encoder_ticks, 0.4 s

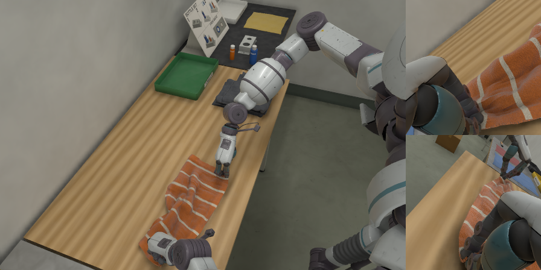R joints 98 65 -117 111 112 -26 -58, 530 -220 38, 3 7 -100, 19 98 8, 0, tips 20 51 152, 34 60 154, 6 57 153. L joints 59 55 -67 112 29 -50 47, 653 185 40, 8 -4 -100, -94 33 -9, 0, tips 20 -52 152, 29 -63 154, 6 -59 152. Torso joints 514. Base. Camera 398 674 1136, 17 -69 -70, -97 -24 0
3168,2783,716,3313,3318,1754,1385,0,20,51,152,34,60,154,6,57,153,2717,2675,1287,3327,2382,1484,2579,0,20,-52,152,29,-63,154,6,-59,152,514,0,0,2048

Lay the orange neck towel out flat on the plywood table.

3210,2799,711,3328,3328,1734,1414,0,24,71,144,29,45,147,7,54,150,2748,2671,1295,3335,2413,1456,2565,0,24,-74,143,29,-47,148,7,-55,150,514,0,0,2048
